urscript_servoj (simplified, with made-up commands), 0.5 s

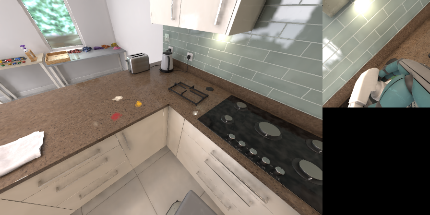R joints 47 42 -33 66 99 82 -5, 466 -403 262, 71 69 -14, 65 -72 -24, 47, tips 12 7 104, 17 64 105, 4 71 105. Torso joints 552. Base. Head 43 43. Camera 0 214 620, 54 50 -68, 68 -73 0
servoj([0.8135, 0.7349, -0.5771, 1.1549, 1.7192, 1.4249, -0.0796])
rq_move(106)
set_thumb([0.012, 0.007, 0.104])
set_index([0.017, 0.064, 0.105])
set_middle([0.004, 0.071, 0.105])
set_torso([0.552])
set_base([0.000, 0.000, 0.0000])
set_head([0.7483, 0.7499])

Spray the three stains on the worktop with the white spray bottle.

servoj([0.8129, 0.7338, -0.5783, 1.1545, 1.7185, 1.4246, -0.0802])
rq_move(153)
set_thumb([0.014, 0.018, 0.103])
set_index([0.018, 0.058, 0.105])
set_middle([0.004, 0.066, 0.105])
set_base([0.004, 0.013, -0.0055])
set_head([0.7462, 0.7499])
